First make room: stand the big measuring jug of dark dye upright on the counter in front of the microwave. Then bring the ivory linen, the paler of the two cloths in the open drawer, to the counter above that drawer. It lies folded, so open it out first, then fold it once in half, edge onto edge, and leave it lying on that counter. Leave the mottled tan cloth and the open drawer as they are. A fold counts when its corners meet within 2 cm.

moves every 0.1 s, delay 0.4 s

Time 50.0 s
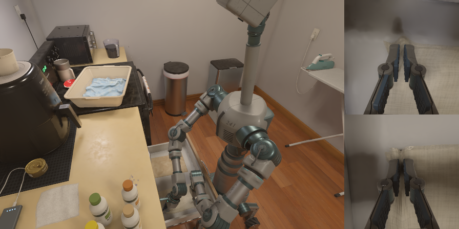C538 R492785378460591487469500595003e510702457 L541786391507597476405499468004e548700332

hold
hold
L500500499
hold
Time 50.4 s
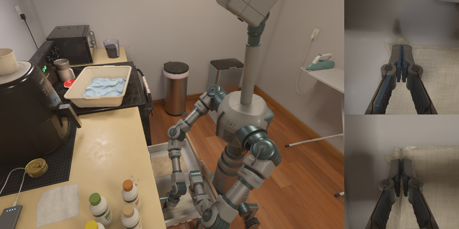C538 R491785379460591487469500595002e509702458 L540786391507597476405499468000e548700332

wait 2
L502501500499501500510
L504502501498501500520
L506502501
L507503501499500499514
L507503501
L507503501500500499507
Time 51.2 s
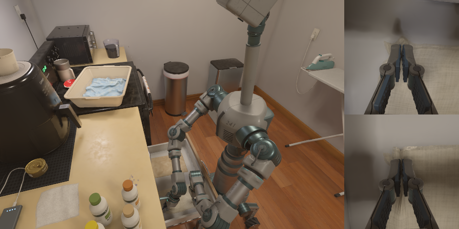C538 R491785379460591487469500595002e509702458 L540786391507597475405499469014e548700332

L507503501
L505502501
L504502501500500499497
L503503500
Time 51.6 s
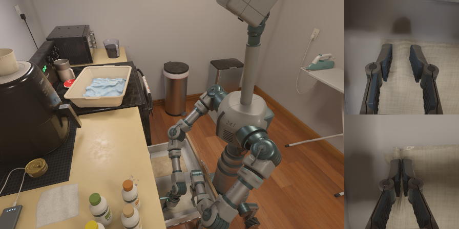C538 R491785379460591487469500595002e509702458 L542786391507597475405499469033e548701333

hold
hold
hold
hold
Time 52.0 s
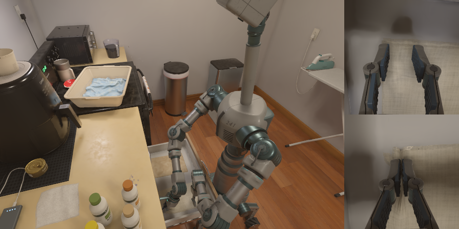C538 R491785379460591487469500595002e509702458 L543786392506597475405498469032e548701333

L502499500
L500496500
L495496501
L492498502499500500503
L495502502499500500503
L499505502
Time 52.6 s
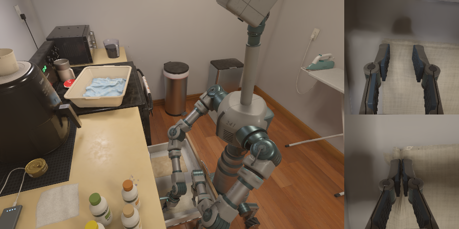C538 R491785379460591487469500595002e509702458 L543786392507597475405499469032e548701332

L500504501500500500497
L500504500501500500493
L499504500
L499504499500500500496
